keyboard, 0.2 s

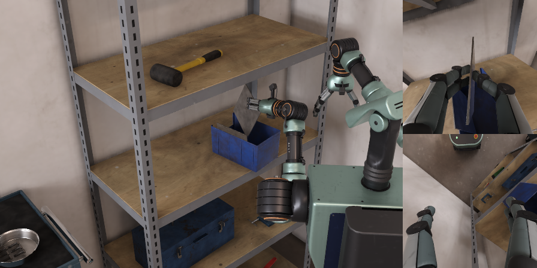R 448 880 1588, 0 100 0, -99 0 11, 126, tips 0 -75 146, 12 74 147, -12 74 147. L 163 902 1716, -53 27 81, 84 28 46, 0, tips 0 11 145, 12 -4 146, -12 -3 144. Camera 1153, -2 52 86, 100 3 0

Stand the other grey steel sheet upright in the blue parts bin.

L> a1 f18 w2 k3 q4 l8 index 0 -1 1
